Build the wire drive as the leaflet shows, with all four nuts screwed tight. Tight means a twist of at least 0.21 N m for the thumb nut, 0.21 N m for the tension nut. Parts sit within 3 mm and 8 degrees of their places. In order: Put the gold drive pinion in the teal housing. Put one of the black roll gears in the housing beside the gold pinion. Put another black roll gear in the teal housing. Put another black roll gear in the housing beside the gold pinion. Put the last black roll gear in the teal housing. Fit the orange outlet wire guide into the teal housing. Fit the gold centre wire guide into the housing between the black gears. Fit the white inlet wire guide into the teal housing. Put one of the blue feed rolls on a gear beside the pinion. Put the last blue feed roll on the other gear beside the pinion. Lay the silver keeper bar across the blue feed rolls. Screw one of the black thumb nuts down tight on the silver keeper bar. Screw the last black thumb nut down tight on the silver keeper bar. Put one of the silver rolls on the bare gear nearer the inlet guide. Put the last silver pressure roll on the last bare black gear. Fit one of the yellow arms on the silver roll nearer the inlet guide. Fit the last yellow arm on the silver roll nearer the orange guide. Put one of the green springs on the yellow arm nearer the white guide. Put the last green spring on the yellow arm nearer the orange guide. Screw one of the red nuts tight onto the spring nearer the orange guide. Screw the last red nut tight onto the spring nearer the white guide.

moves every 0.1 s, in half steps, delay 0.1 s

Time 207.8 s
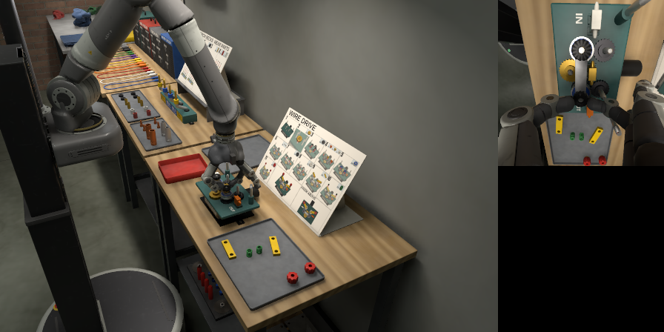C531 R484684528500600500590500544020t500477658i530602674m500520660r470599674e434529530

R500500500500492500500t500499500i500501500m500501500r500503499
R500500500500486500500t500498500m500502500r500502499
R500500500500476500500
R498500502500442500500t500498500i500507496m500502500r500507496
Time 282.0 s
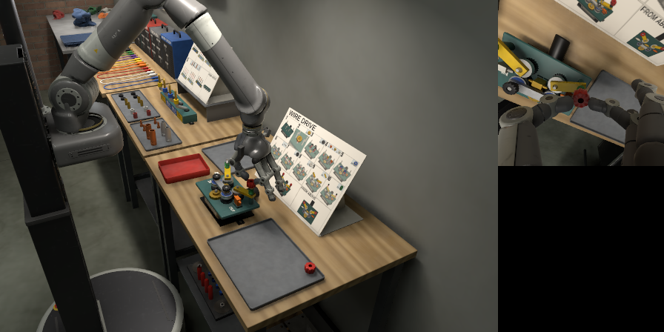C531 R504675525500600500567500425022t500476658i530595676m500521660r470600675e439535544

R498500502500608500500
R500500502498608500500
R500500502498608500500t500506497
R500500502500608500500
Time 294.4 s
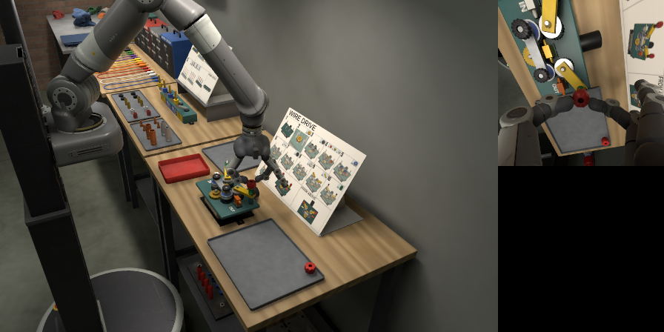C531 R504676525500600500600500498022t500476658i530598675m500522660r470603673e439534535

R500500500498606500500m500488495
R500500500498608500500r500496502
R500500502500608500500i500499500m500489495r500495502
R500500502500608500500
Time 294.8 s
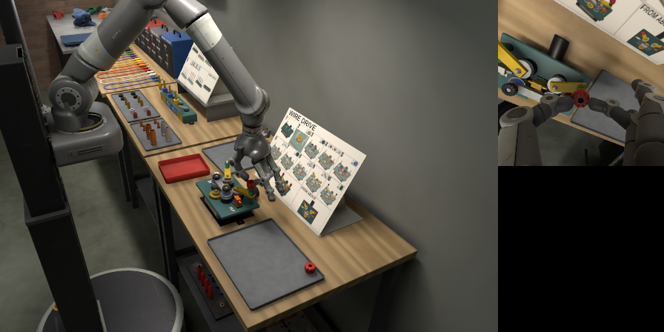C531 R504676525500600500566500425022t500476658i530595676m500522660r470598675e439535545

R500500500500608500500t500507496
R500500502500606500500
R500500502500606500500m500490495e503514540
R500500502500608500500
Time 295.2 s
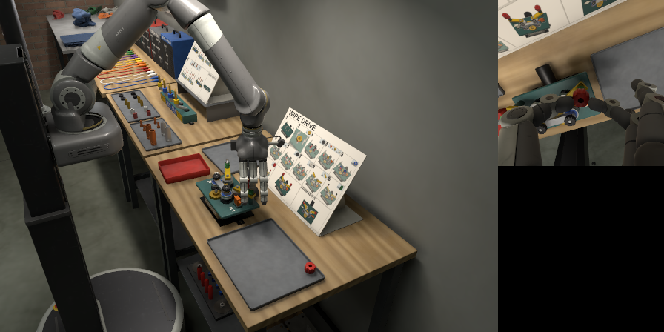C531 R504676525500600500489500401022t500476658i530594676m500522660r470595676e440537554

R500502502500608500500
R500502500500608500500
R500500500500600502500
R500500500500560502500
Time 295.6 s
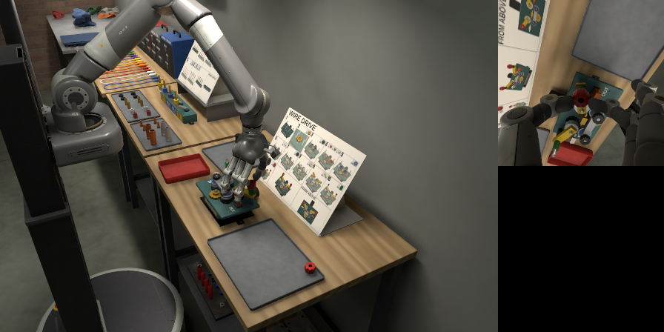C531 R504676525500600500419500442022t500476658i530595676m500522660r470595676e441542564

R500500502498520500500
hold
R500500500500498500500m500488495
hold
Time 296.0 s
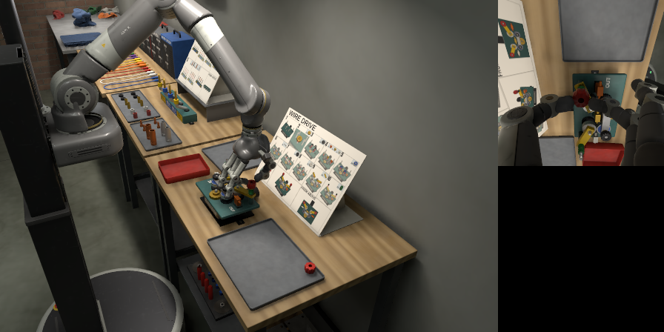C531 R504676525500600500410500457022t500476658i530594676m500522660r470595676e441543566

hold
R500500500500496500500t500505497m500491496
R500500500500492500500t500502499m500497499
R500500500500486500500t500499500m500501500
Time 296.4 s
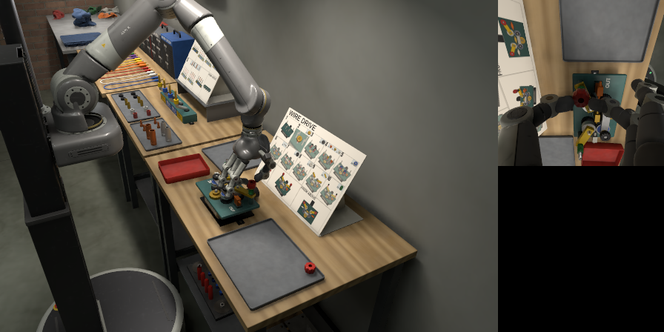C531 R504676525500600500411500455022t500476658i530594676m500522660r470595676e441543566

R500500500500474500500t500498500m500502500
R500500500500440500500
R500500500500406500500t500498500i500504498r500504498
R498500500500390500500i500516492r500515492
